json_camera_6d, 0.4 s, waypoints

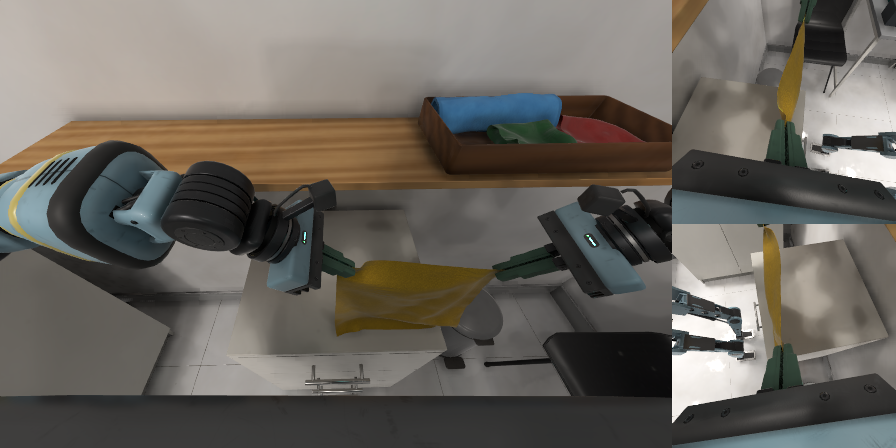R 268 76 359, -60 45 67, -1 -83 55, 2. L 15 70 358, 68 41 61, -1 83 -56, 2. Base. Head 0 49. Camera 1323, 0 -66 -75
{"right": {"position": [0.268, 0.076, 0.359], "rotation": [-0.803, -0.323, -0.501, -0.010, -0.833, 0.554], "gripper": 0.002}, "left": {"position": [0.015, 0.070, 0.358], "rotation": [0.736, -0.372, -0.566, -0.006, 0.832, -0.555], "gripper": 0.002}, "base": [0.000, 0.000, 0.000], "head": [0.002, 0.851]}

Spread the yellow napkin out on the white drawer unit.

{"right": {"position": [0.268, 0.079, 0.413], "rotation": [-0.803, -0.231, -0.549, -0.005, -0.919, 0.394], "gripper": 0.003}, "left": {"position": [0.015, 0.073, 0.413], "rotation": [0.736, -0.264, -0.623, -0.002, 0.920, -0.391], "gripper": 0.003}, "base": [0.000, 0.000, 0.000], "head": [0.002, 0.849]}
